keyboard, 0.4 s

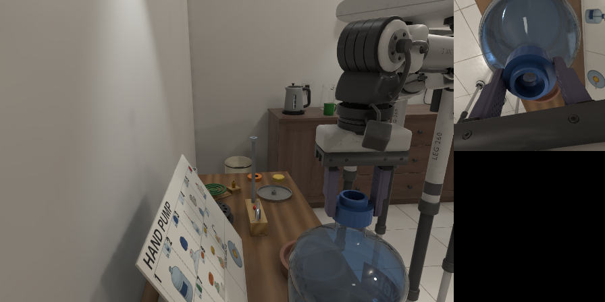R 182 217 390, 1 100 1, -100 1 2, 55. Base. Camera 504, -1 31 95, 100 2 0

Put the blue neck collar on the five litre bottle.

> f9 x10
